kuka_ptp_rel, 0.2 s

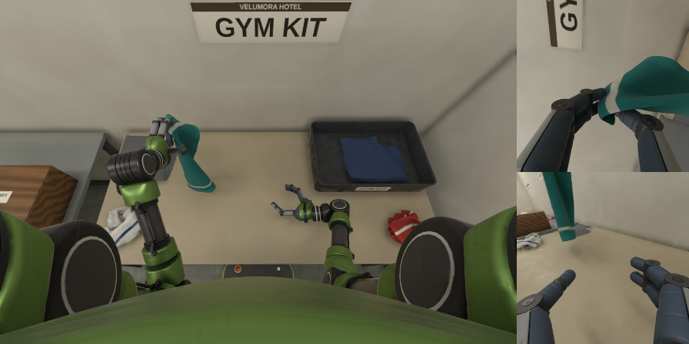R joints 20 -9 70 69 -102 -24, 407 -99 150, 62 74 -26, 77 -64 0, 78, tips 0 -48 146, 12 47 147, -12 47 147. L joints 14 -13 141 9 -88 -11, 527 281 480, 98 0 -18, -18 0 -98, 0, tips 0 9 144, 12 -4 146, -12 -5 147. Torso joints 844. Base. Head 0 64. Camera 94 0 1028, 44 0 -90, 0 -100 0

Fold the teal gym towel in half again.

R: GRIP(78.5)
